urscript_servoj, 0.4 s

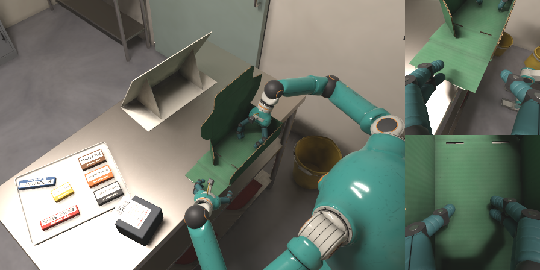R joints 94 49 -46 105 90 -82 70, 498 0 24, 1 48 -88, 100 3 3, 55, tips 0 -37 146, 12 36 146, -12 35 146. L joints 28 62 24 120 104 -81 54, 446 267 38, 30 -73 -61, -93 -37 -1, 90, tips 0 54 145, 12 -52 146, -12 -53 147. Torso joints 361. Base. Camera 63 755 1158, 41 -45 -79, -74 -67 0
servoj([1.6440, 0.8569, -0.8049, 1.8283, 1.5678, -1.4339, 1.2214]) # right
rq_move(143) # right
set_thumb([0.000, -0.037, 0.146]) # right
set_index([0.012, 0.036, 0.146]) # right
set_middle([-0.012, 0.035, 0.146]) # right
servoj([0.4845, 1.0794, 0.4255, 2.0897, 1.8157, -1.4101, 0.9378]) # left
rq_move(74) # left
set_thumb([0.000, 0.054, 0.145]) # left
set_index([0.012, -0.052, 0.146]) # left
set_middle([-0.012, -0.053, 0.147]) # left
set_torso([0.361])
set_base([0.000, 0.000, 0.0000])

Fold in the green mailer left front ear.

servoj([1.6292, 0.8428, -0.8189, 1.7972, 1.5785, -1.4367, 1.2071]) # right
rq_move(129) # right
set_thumb([0.000, -0.038, 0.145]) # right
set_index([0.012, 0.036, 0.147]) # right
set_middle([-0.012, 0.047, 0.149]) # right
servoj([0.6103, 1.0669, 0.2430, 2.1687, 1.6889, -1.3139, 1.1096]) # left
rq_move(73) # left
set_base([0.000, 0.000, -0.0001])
